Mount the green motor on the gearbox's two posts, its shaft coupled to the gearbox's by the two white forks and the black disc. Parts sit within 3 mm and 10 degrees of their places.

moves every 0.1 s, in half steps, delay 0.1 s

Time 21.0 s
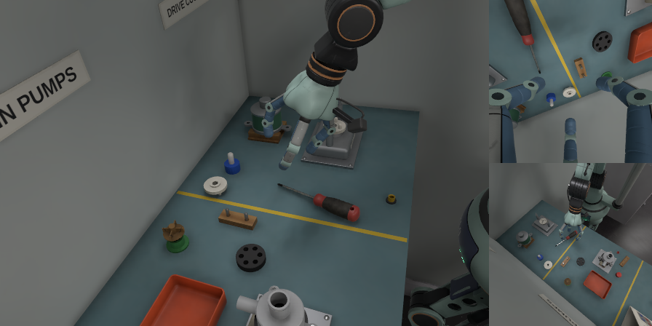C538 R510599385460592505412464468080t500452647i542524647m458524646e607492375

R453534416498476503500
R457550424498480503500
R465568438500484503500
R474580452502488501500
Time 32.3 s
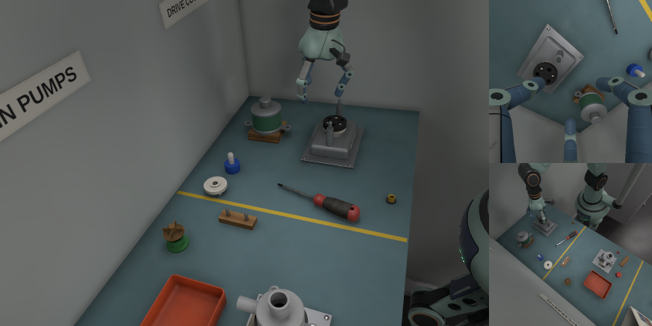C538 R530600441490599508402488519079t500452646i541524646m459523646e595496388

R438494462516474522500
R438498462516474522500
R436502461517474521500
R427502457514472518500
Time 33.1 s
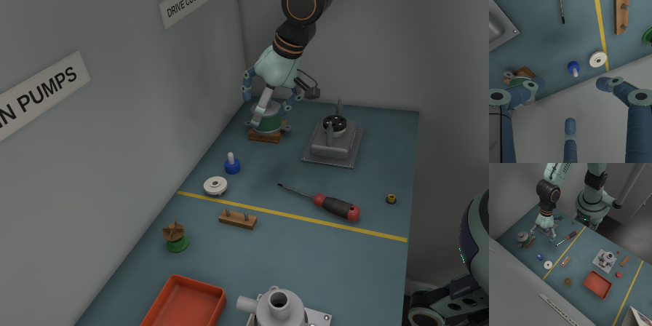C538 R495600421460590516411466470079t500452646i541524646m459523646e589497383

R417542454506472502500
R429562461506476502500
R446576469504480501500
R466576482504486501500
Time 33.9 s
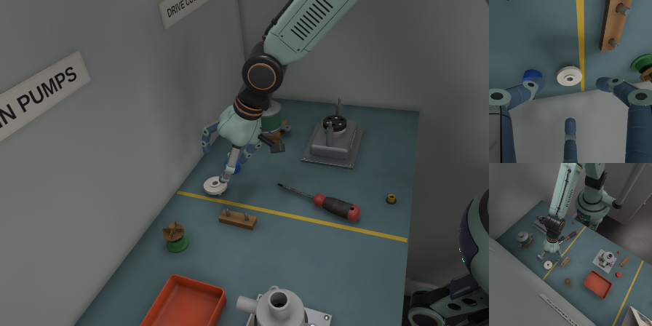C538 R477623411457589512420468449079t500452646i541524646m459523646e568509386

hold
hold
hold
R497502500500500497500
R493502502498500493500
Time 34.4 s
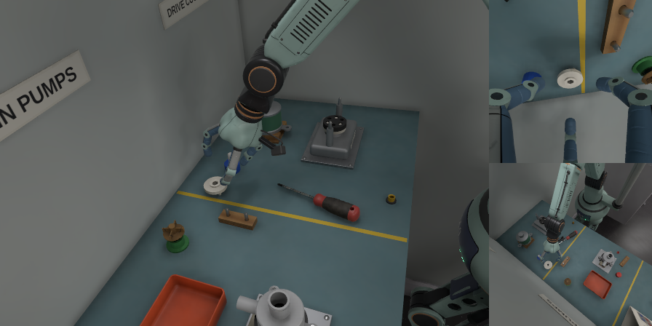C538 R477624411456589512420468449079t500452646i541524646m459523646e567510386

R488504503495500486500
R482508507495500481500
R475512509494500475500
R473514509493500470500
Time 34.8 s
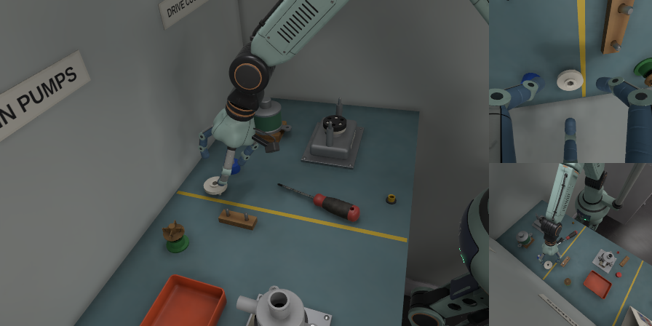C538 R475625411465593509418474449079t500452646i541524646m459523646e563513388

R473518509492500468500
R475520509492500468500
R480524507492500471500
R484528505494500475500
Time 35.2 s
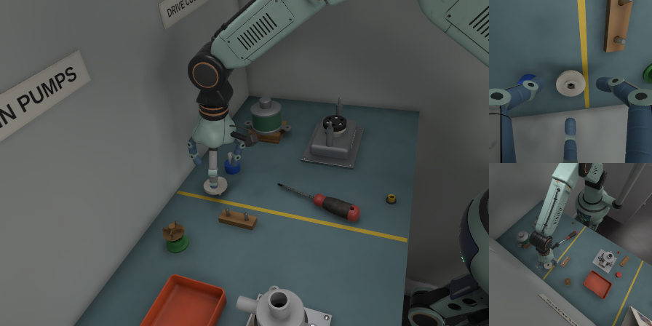C538 R470630413491600503413493450079t500452646i541524646m459523646e549530391

R493532502497500485500
R499534502
R500528500
R500520500
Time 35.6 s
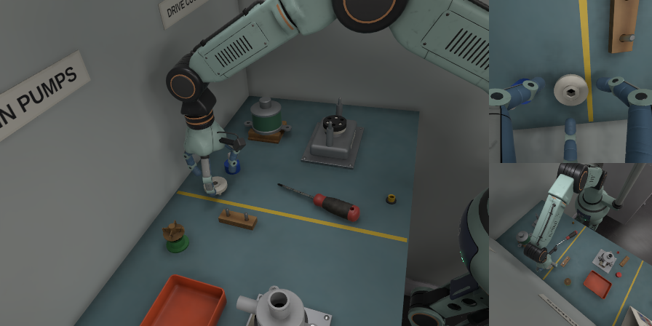C538 R468636414500600500413500450079t500452646i541524646m459523646e544537392

R500510500
hold
hold
R501504498t500505501i496497501m504498501
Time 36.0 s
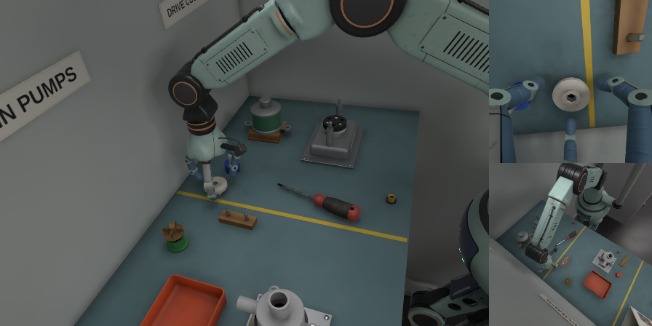C538 R468639414500600500413500450079t500452646i541524646m459523646e544538393

R501510498t500511501i491494501m509495501
Rt500512500i490494500m510494500
Rt500513500i489494500m511494500
R500500500t500506500i495497500m505497500
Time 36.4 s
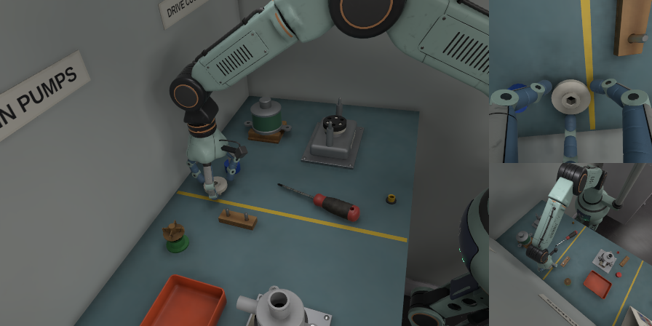C538 R468640414500600500413500450058t500464647i533519647m467519647e543539393

Rt500502500i495497500m501500500
Rt500509497i489494496m511494496
Rt500518493i479488491m522487491
Rt500523491i473485487m528484487
Rt500521492i474485488
hold
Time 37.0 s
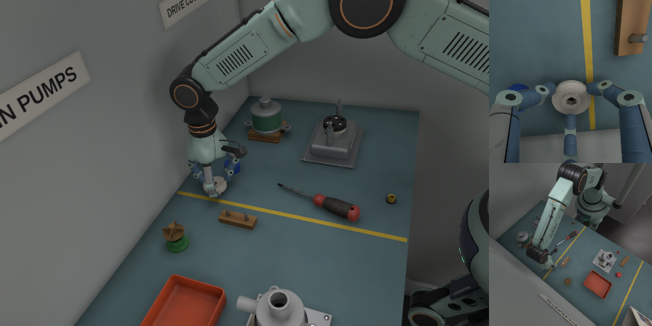C538 R468640414500600500413500450049t500469646i529516646m470517646e543539393

Rt500519492i474486488
Rm526484488
Rt500519493i475487489
R500498500
R500490500
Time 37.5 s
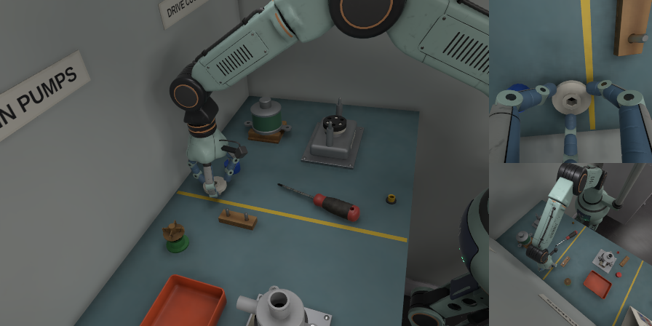C538 R468640414500600500413500450049t500470646i529516646m470517646e543539393

R500478500
R500460500
R502440501500502500500i474488489
R508420503501506506500
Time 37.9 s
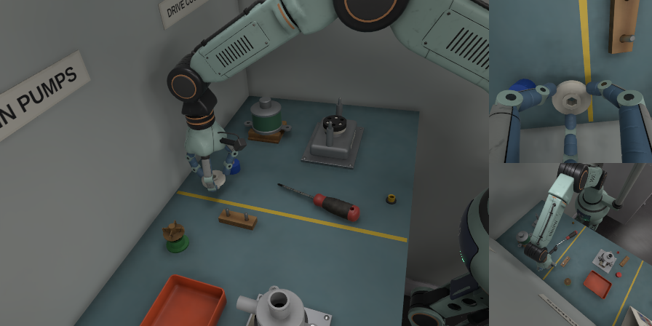C538 R468633414500600500413500450049t500470646i529516646m470517646e545536392

R515408507503508515500
R527406511506510522500
R537414514506514528500
R547428518507516530500
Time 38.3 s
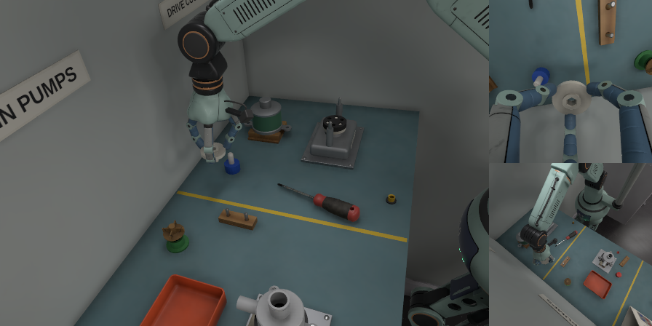C538 R472614416487599504411490457049t500470646i528517646m470517646e555522390

R556438523507516530500
R565452527506518528500t500518493m527486488
R576462533506524525500
R586476536502526517500
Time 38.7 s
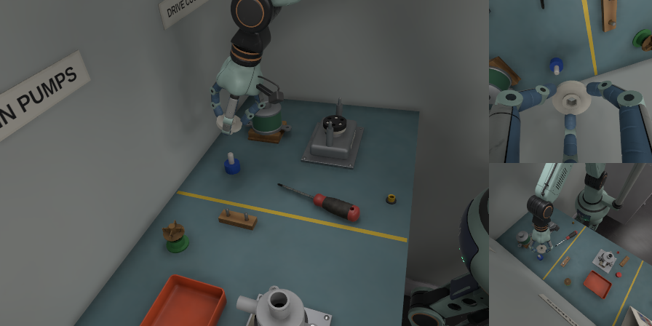C538 R485601421466593512410471468049t500470646i528517646m470517646e576504387

R592486541498528509500
R593494544494530501500
R589498541492530494500
R582498538488528486500
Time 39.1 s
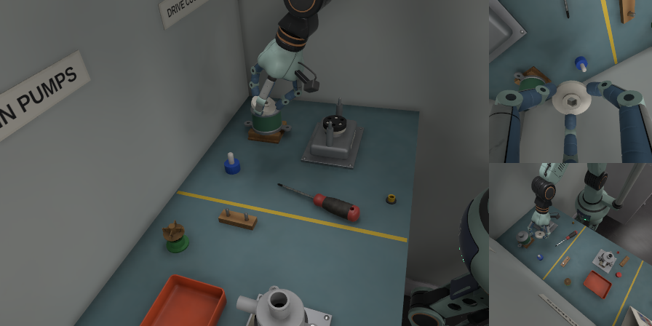C538 R505598431464591518407465489049t500470646i528517646m470517646e592496384

R573498536486526482500
R569500535484526478500
R566500533483524477500
R564500532483524477500
